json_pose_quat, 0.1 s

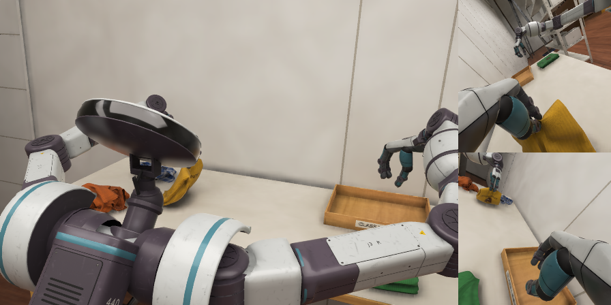R 892 -466 1024, 9 11 -99, 66 73 15, 36, tips 22 30 153, 30 86 155, 6 86 154. L 858 269 968, 2 -16 -99, -10 98 -16, 0, tips 21 -45 153, 32 -62 155, 6 -63 154. Base. Camera -482 -473 1487, 88 37 -30, 40 -92 3
{"right": {"position": [0.892, -0.466, 1.024], "rotation": [0.024, 0.358, 0.931, 0.069], "gripper": 0.036, "thumb": [0.022, 0.030, 0.153], "index": [0.030, 0.086, 0.155], "middle": [0.006, 0.086, 0.154]}, "left": {"position": [0.858, 0.269, 0.968], "rotation": [0.006, -0.053, 0.995, -0.082], "gripper": 0.000, "thumb": [0.021, -0.045, 0.153], "index": [0.032, -0.062, 0.155], "middle": [0.006, -0.063, 0.154]}, "base": [0.000, 0.000, 0.000]}

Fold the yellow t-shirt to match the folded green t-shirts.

{"right": {"gripper": 0.035, "thumb": [0.022, 0.029, 0.154]}, "left": {"position": [0.856, 0.274, 0.990], "rotation": [0.005, -0.053, 0.994, -0.095], "thumb": [0.024, -0.068, 0.146], "index": [0.029, -0.046, 0.149], "middle": [0.007, -0.057, 0.151]}}
